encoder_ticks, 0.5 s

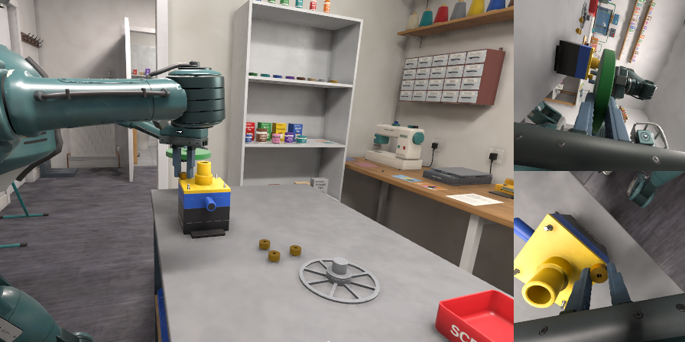R joints 95 4 -88 86 -85 93 -147, 424 59 127, 0 -1 -100, -75 67 0, 23. L joints 85 48 -120 44 16 106 154, 505 303 140, -15 -99 1, 1 1 100, 16. Torso joints 366. Base. Camera 203 -714 323, 48 85 -22, 88 -48 6
3128,2099,1049,3022,1077,3109,377,23,3012,2599,683,2550,2232,3249,3803,16,366,0,0,2048

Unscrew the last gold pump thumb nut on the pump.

3129,2099,1049,3021,1079,3109,410,35,3012,2599,683,2550,2232,3250,3803,13,366,0,0,2048
